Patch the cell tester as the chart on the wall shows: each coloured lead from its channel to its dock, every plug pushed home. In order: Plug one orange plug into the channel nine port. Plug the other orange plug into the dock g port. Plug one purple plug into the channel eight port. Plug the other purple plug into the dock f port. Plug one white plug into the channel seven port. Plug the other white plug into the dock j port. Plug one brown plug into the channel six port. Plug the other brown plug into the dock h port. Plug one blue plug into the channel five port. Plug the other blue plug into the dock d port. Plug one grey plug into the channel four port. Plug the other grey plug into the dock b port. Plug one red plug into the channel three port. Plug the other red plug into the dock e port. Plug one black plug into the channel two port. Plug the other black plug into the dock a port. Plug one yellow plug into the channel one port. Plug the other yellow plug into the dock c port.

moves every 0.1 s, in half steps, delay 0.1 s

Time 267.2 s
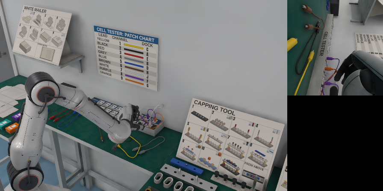C529 R492720579561552560445474579006t525547655i525587657m509562605r486557594l469556584e412616478

R466490487504466539500l501500501
R467492491497462538500
R470492494493460534500
R472492495487458529500
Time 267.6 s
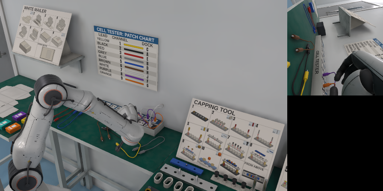C529 R482718577528564572436456563006t525547655i525587657m509562605r486557594l470556585e419618478

R473494500481456523500
R475494504477458519500
R475496507474460514500
R475496507472460507500
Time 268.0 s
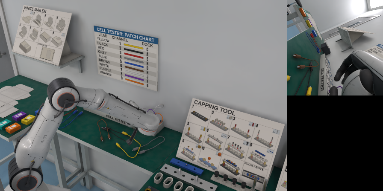C529 R475718576495576564426454549006t525547655i525587657m509562605r486557594l470556585e428624482

R475496509468460503500
R474496511466464498500
R471498514464464494500
R468498517460466490500
